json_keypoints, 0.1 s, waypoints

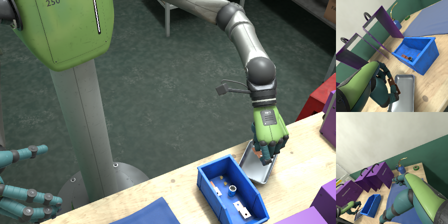R 549 -275 291, 21 89 -41, 97 -25 -4, 96, tips 15 -12 123, 21 106 124, 4 106 125, -13 107 122, -28 104 102. L 653 209 59, 15 -3 -99, -85 51 -15, 12, tips 18 -28 106, 17 -66 107, 6 -45 65, -10 -42 58, -22 -41 52. Camera 945 -321 794, -55 43 -71, 61 79 0
{"right": {"points": [523.0, -381.3, 340.0, 492.5, -260.5, 292.6, 604.7, -289.5, 288.5], "thumb": [14.9, -12.0, 123.1], "index": [21.1, 105.6, 124.2], "middle": [3.9, 106.3, 125.3], "ring": [-12.6, 106.7, 121.6], "little": [-28.2, 104.3, 102.2]}, "left": {"points": [634.9, 213.0, 177.6, 640.1, 217.3, 56.7, 666.9, 201.0, 61.4], "thumb": [17.6, -28.4, 106.2], "index": [17.4, -65.6, 107.4], "middle": [6.1, -44.6, 64.7], "ring": [-9.7, -41.6, 57.7], "little": [-21.8, -41.4, 52.1]}}

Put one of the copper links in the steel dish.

{"right": {"points": [523.0, -381.3, 340.1, 492.4, -260.5, 292.6, 604.7, -289.5, 288.5]}, "left": {"points": [641.9, 219.3, 160.2, 642.0, 220.9, 39.8, 658.8, 210.3, 41.3], "thumb": [17.1, -31.3, 104.8], "index": [17.7, -62.2, 106.3], "middle": [6.1, -44.6, 64.8], "ring": [-10.0, -40.0, 59.2], "little": [-21.4, -40.6, 52.0]}}
